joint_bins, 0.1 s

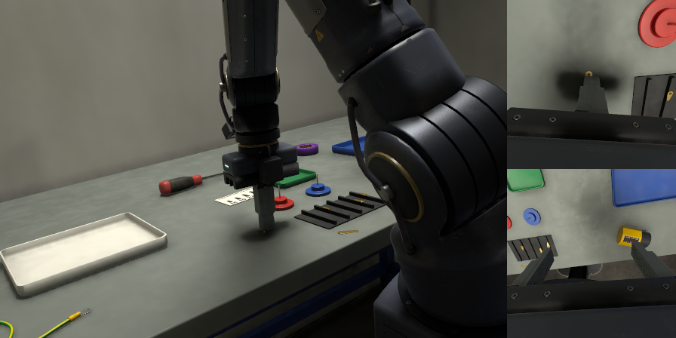R joints -20 21 -5 81 -18 84 18, 469 -176 234, 0 0 -100, 0 -100 0, 110. L joints -12 29 -6 115 -26 41 20, 410 178 13, 1 0 -100, -12 -99 0, 0. Torso joints 447. Camera -192 552 288, 83 -50 -25, -54 -84 -11

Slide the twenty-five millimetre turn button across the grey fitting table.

128 128 128 128 128 128 128 255 124 127 124 131 129 127 141 1 128
